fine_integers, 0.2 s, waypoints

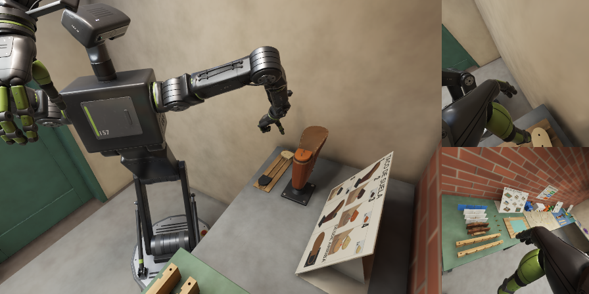R 425 35 607, 0 0 -100, 100 0 0, 96, tips 15 -12 123, 21 106 124, 4 106 125, -13 107 122, -28 104 102. L -131 624 152, -12 35 -93, 72 67 16, 83, tips 15 2 125, 23 -95 125, 6 -96 125, -10 -40 66, -21 -39 59. Base. Camera 831 333 781, -82 2 -58, 9 99 -10
42539,3498,60720,-22203,-22216,48,9600,1495,-1202,12307,2111,10563,12424,395,10632,12533,-1254,10667,12163,-2815,10435,10223,-13077,62381,15213,-11024,-26465,-4113,8266,1542,211,12456,2345,-9546,12540,643,-9565,12523,-961,-4022,6569,-2133,-3877,5919,0,0,0

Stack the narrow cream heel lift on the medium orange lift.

42523,3499,60744,-22201,-22218,42,9600,1492,-1200,12307,2113,10562,12425,393,10631,12533,-1256,10666,12164,-2816,10434,10224,-13430,63914,13214,-16757,-23968,-3679,8250,1548,203,12458,2322,-9517,12531,642,-9580,12523,-963,-4027,6580,-2092,-3886,5861,5,-2,-2
